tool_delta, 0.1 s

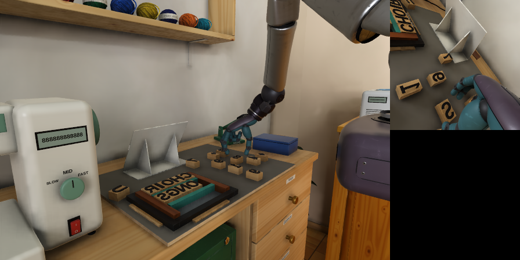R 147 248 822, -1 100 0, -97 -1 23, 52, tips 15 14 124, 24 80 125, 6 80 126, -10 40 66, -22 39 59. Base. Camera 1062, 0 20 98, 100 1 0

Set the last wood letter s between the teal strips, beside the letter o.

R501499500500500559501t500501500i500500500m500500500r500500500l500500500 B500500500
